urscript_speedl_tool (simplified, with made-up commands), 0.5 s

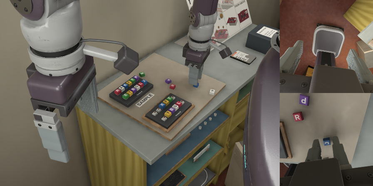R 170 644 824, 0 100 -1, 46 1 89, 27. L -106 357 337, 0 100 0, 30 0 96, 94. Camera 686, -1 65 76, 100 2 0

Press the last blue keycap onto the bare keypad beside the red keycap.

right: speedl(in_tool([-0.001, 0.000, 0.028, 0.00, 0.00, 0.00]), a=5)
right: rq_move(182)
left: speedl(in_tool([0.000, 0.000, 0.000, 0.00, 0.00, 0.00]), a=5)
left: rq_move(0)
